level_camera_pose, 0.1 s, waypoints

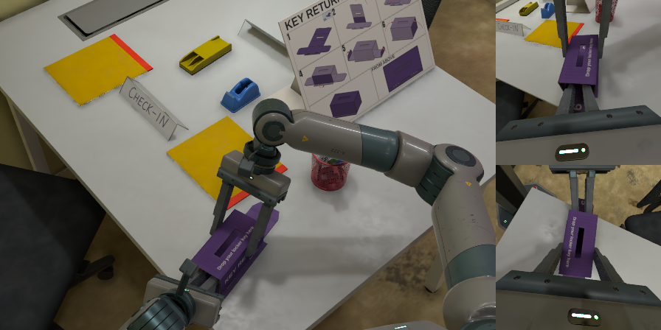R -22 1089 723, -27 88 -38, -83 -2 55, 73. L -68 1123 660, 27 63 73, 94 0 -35, 18. Camera 1142, 0 77 64, 100 -1 0
R495772431473588462417498555073 L483781415527563573594500465018

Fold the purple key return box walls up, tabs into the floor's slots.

R495780430474588461416500555067 L483784415526566571594500465018
